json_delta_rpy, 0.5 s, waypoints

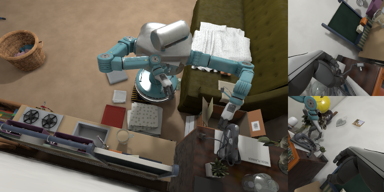R 540 97 924, 53 36 -77, 63 44 64, 40, tips 15 19 124, 21 74 125, 4 75 125. L 636 413 919, 36 12 -93, -88 39 -29, 35, tips 15 -22 124, 21 -71 125, 4 -71 125. Camera 1023 14 1798, -46 -6 -89, -23 97 5

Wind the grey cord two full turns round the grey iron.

{"right": {"position": {"x": -0.1, "y": 0.1, "z": 0.0}, "grip": 0.43, "thumb": {"thumb_x": 0.3, "thumb_y": -0.2, "thumb_z": 0.1}, "index": {"index_x": 0.1, "index_y": 0.1, "index_z": -0.5}, "middle": {"middle_x": 0.1, "middle_y": 1.0, "middle_z": 0.2}}, "left": {"position": {"x": -106.0, "y": -8.7, "z": 28.5}, "rotation": {"roll": 0.0, "pitch": 0.3, "yaw": 0.0}, "grip": 0.37, "thumb": {"thumb_x": 0.1, "thumb_y": 0.4, "thumb_z": -0.1}, "index": {"index_x": 0.0, "index_y": 0.3, "index_z": 0.0}, "middle": {"middle_x": 0.2, "middle_y": -0.7, "middle_z": 0.2}}}
